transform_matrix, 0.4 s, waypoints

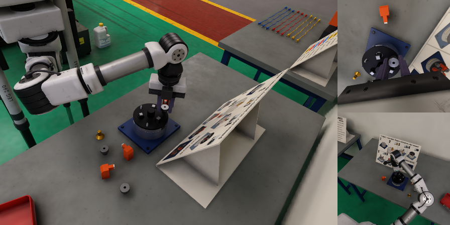R 716 182 944, 1 0 -100, 75 66 0, 26. Base. Camera 1065 -232 1467, -44 55 -71, 70 70 12
matrix: -0.656 0.755 0.005 0.716 0.755 0.656 0.001 0.182 -0.003 0.005 -1.000 0.944; gripper: 0.026
base: 0.000 0.000 0.000

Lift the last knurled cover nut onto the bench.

matrix: -0.998 -0.055 0.009 0.715 -0.055 0.998 -0.001 0.182 -0.009 -0.002 -1.000 0.948; gripper: 0.014
